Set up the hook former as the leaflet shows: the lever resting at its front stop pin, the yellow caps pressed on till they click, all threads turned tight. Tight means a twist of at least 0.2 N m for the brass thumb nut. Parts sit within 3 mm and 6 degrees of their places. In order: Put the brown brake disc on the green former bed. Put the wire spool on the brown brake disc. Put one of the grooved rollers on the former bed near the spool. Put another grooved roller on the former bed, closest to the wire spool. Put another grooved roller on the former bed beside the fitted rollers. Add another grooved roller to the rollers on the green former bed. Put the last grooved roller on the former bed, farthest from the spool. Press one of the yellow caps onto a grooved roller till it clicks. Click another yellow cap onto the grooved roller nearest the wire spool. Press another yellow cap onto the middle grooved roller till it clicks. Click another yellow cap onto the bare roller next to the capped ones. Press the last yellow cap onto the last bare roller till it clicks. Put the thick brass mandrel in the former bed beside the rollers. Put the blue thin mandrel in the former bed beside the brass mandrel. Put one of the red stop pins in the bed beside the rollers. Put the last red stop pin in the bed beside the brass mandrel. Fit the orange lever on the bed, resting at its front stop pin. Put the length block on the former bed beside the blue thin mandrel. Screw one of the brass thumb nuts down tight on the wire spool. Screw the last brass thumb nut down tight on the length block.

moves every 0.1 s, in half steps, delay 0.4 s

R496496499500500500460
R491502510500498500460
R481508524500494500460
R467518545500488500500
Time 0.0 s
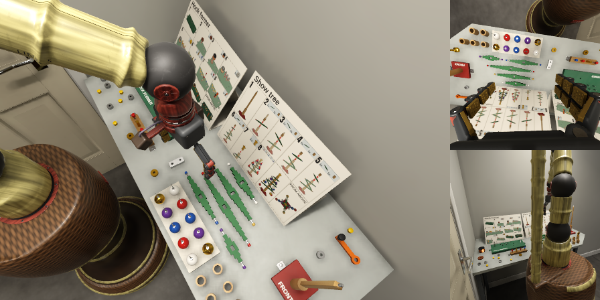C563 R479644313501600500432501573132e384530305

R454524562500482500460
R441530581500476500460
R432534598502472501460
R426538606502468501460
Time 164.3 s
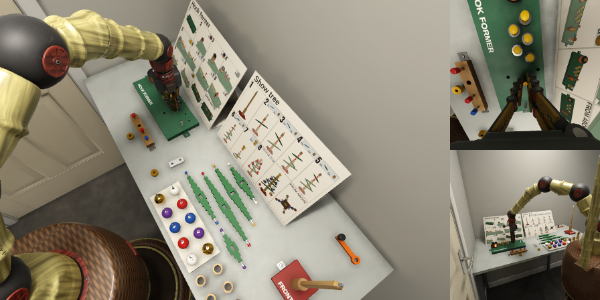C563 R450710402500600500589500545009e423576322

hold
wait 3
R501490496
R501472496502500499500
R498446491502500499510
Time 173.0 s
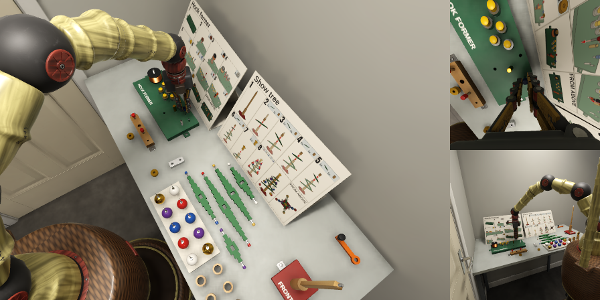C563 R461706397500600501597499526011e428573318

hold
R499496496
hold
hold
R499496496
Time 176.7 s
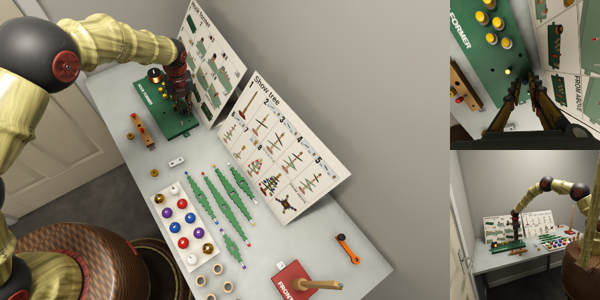C563 R461710397500600501597499526019e428575319

R467466478500498500500
R450472470
R434478461500496500500
R420484453
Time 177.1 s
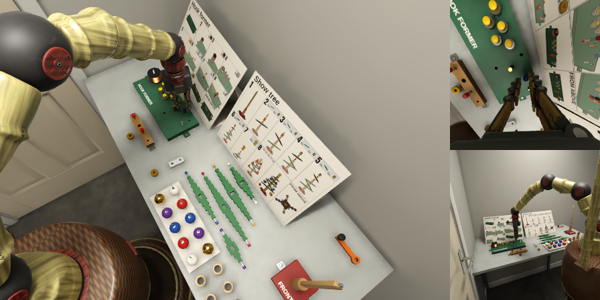C563 R460703396501600501597499526019e426570317

R411490446500496500500
R407494445499496502500
R413496447498496501500
R427498455498496501500
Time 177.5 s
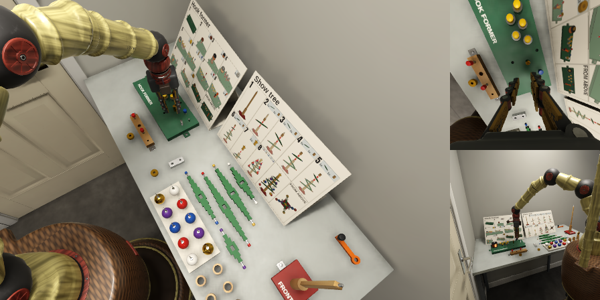C563 R446699388501600501596499528028e419562310

R442500463
R458500472499498502500
R472500482
R488500490
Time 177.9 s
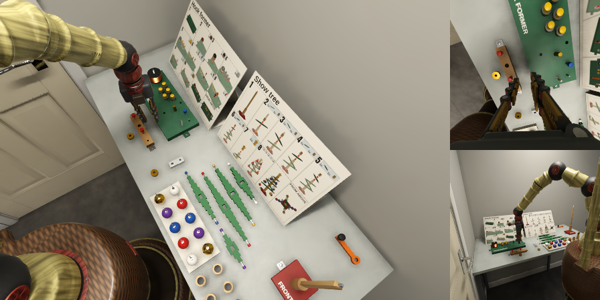C563 R428698378501600501595498531028e410556304

R497500495
hold
hold
hold
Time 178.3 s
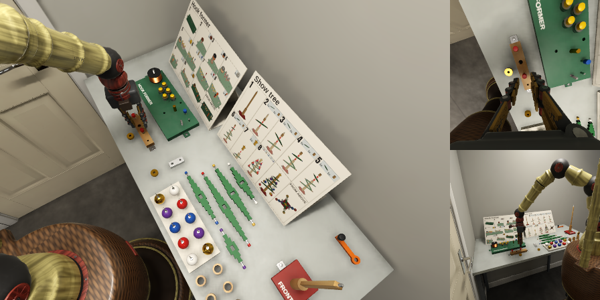C563 R422699375501600501595499532028e407555302

R499508496
R499522498
R501530498
R500530500
R501526498
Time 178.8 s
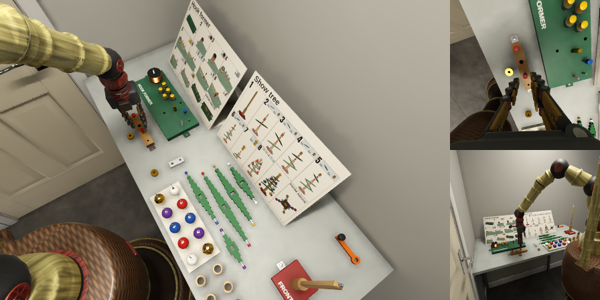C563 R422699375500600501595499532028e407555302

R499522496500500500472
R501512498
R501506498
hold
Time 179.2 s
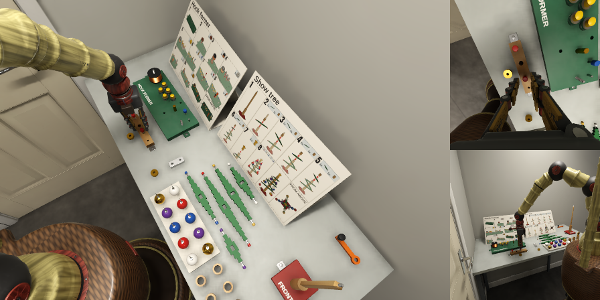C563 R422706375500600500595500532028e408559306

hold
hold
hold
hold
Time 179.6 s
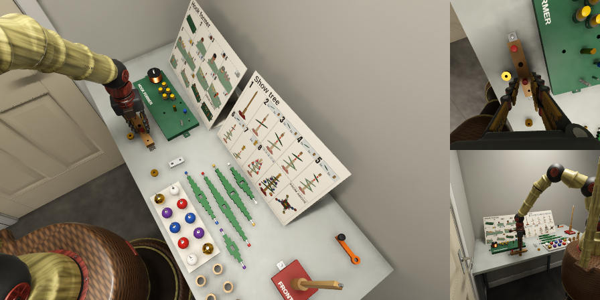C563 R422709375500600500595500532021e408560307

hold
R499490496
R499482496
R501472498
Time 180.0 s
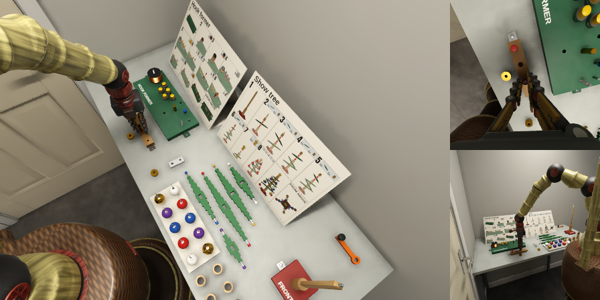C563 R422709375500600500595500532011e408560307

R502466499
R505458504
R511454511
R524452525
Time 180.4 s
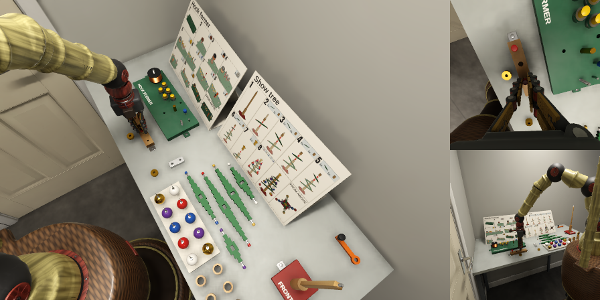C563 R422708375500600500595500532011e408559306

R536452537
R550456553
R561462566
R570472575
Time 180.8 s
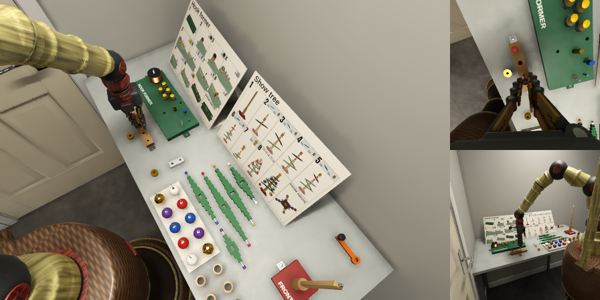C563 R424699377500600501595499532011e408555303

R574482578502500499500
R572496576
R566512568
R553538556
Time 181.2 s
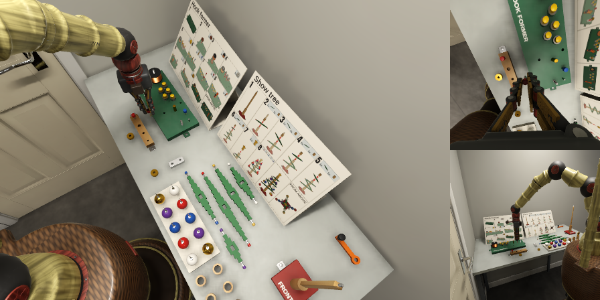C563 R435691389500600500595500532011e414559309

R542558543
R528554526
R517538515
R505518505
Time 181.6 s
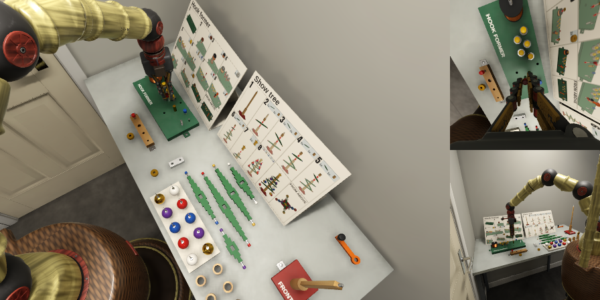C563 R450692405500600500595500532011e421570320

R501506498
R499500496
hold
hold
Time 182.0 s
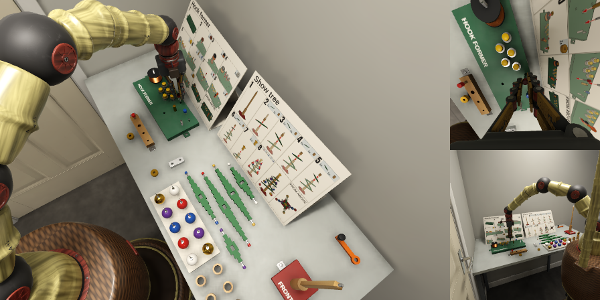C563 R455703411500600501595499532011e424578325

hold
hold
hold
hold
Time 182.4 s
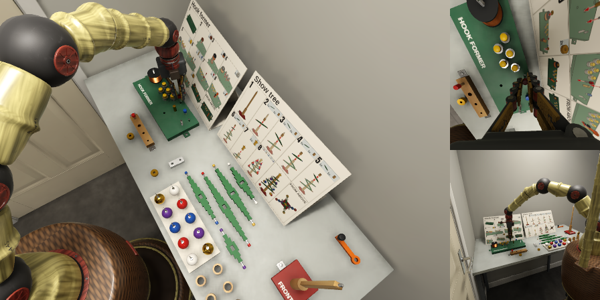C563 R455704411501600501595499532011e424579325

R499498498
R498500499
R498504499
R499506498
R499504496
R499500496
R501498496
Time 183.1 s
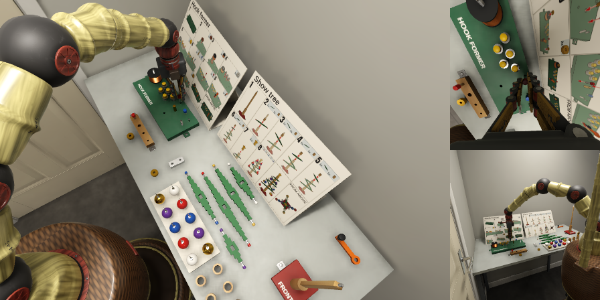C563 R455704411501600501595499532011e424579326

R502500499
hold
R498498499
R498498499
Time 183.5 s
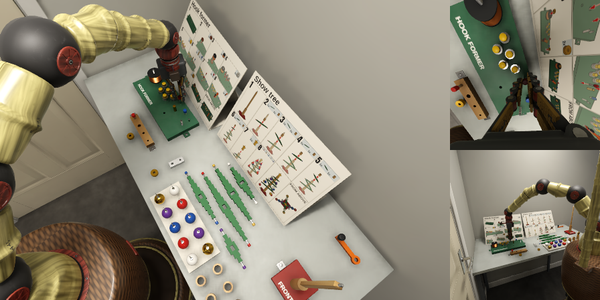C563 R455706411501600501595499532011e425580326

R499500498
R501502498
R501504498
R501504498
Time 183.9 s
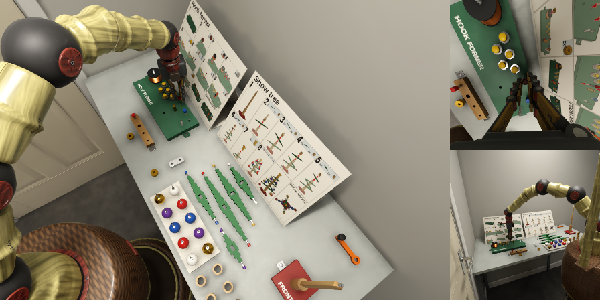C563 R455706411501600501595499532011e425580326

R499504498
R499504498
R499506498
R501504498
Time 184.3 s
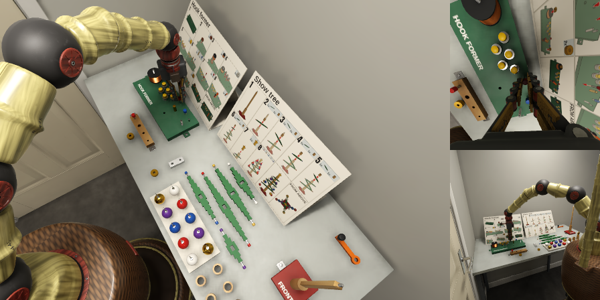C563 R455708411501600501595499532011e425581327

hold
R499496498
hold
hold
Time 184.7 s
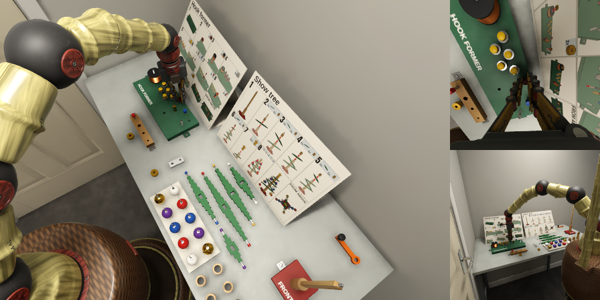C563 R455709411501600501595499532011e425582327

hold
hold
hold
R499496498500500500510
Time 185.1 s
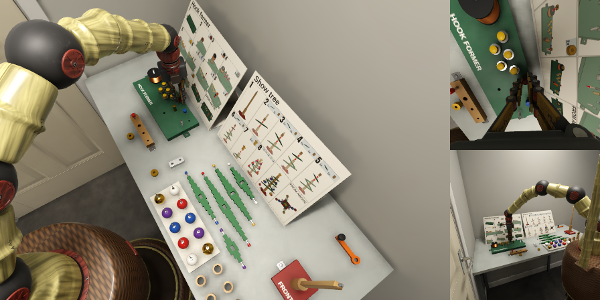C563 R455709411501600501595499532011e425582327

R499496498500500500508
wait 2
R501496496
hold
R501488496
R499470496
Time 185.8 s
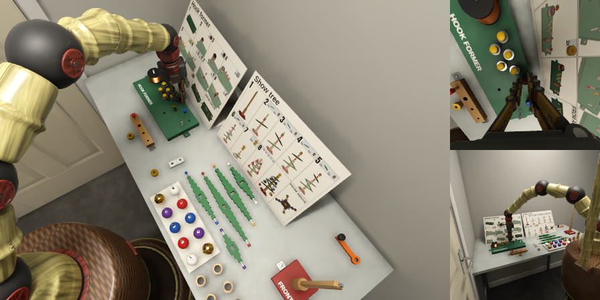C563 R455709411501600500595499532017e425582327

R493458494502500501509
R480458488
R462466481500498500500
R445474474498496499500
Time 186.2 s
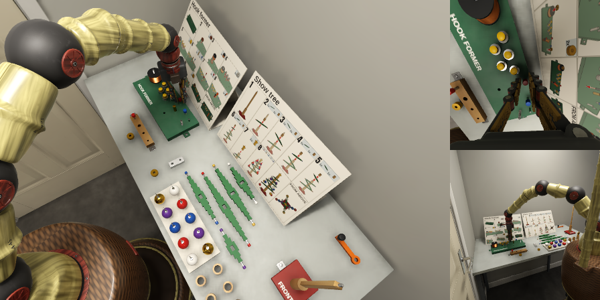C563 R455708411501600501595499532019e425581326

R427482465498494499500
R410486457500494500500
R399488451499494502500
R395490450499494502500
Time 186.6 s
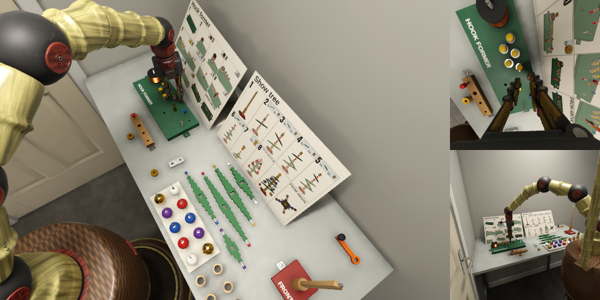C563 R450701409501600501594499533028e420573322

R403494454499494502500
R417496461
R434498467498496501500
R451500476
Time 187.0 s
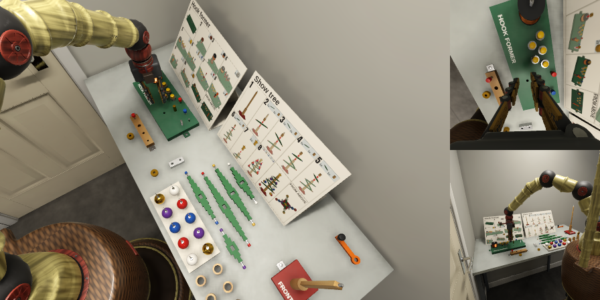C563 R430699400501600501593499537028e410565316

R467500483
R486498490
R497498495
R501498496
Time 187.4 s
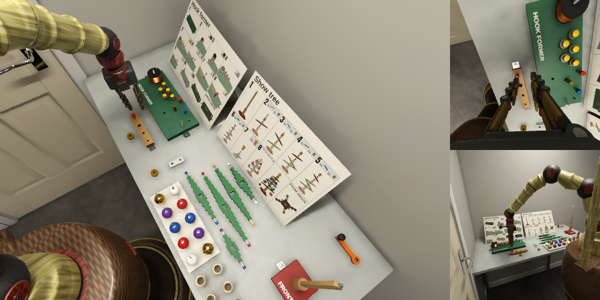C563 R414699393501600501592499540028e403561312

hold
hold
hold
R501508498
